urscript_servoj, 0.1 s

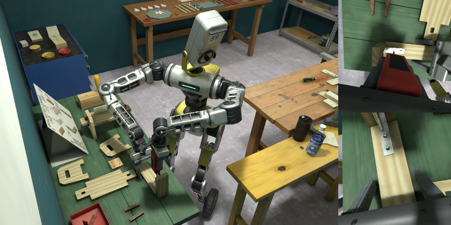R joints 80 37 -106 103 67 -38 17, 467 -44 839, 29 47 -84, 85 -52 0, 78. L joints 109 14 -110 76 110 -76 18, 516 38 1005, 7 -6 -100, -63 -78 1, 42. Torso joints 410. Base. Camera 1267 475 1988, -70 -35 -63, -46 89 1
servoj([1.3943, 0.6497, -1.8527, 1.7984, 1.1658, -0.6660, 0.2924]) # right
rq_move(75) # right
servoj([1.8994, 0.2528, -1.9150, 1.3274, 1.9234, -1.3232, 0.3165]) # left
rq_move(158) # left
set_torso([0.410])
set_base([0.000, 0.000, 0.0000])

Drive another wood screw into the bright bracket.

servoj([1.3944, 0.6500, -1.8526, 1.7993, 1.1650, -0.6661, 0.2931]) # right
servoj([1.8973, 0.2531, -1.9151, 1.3285, 1.9212, -1.3214, 0.3171]) # left
rq_move(181) # left
set_base([0.000, 0.000, 0.0003])
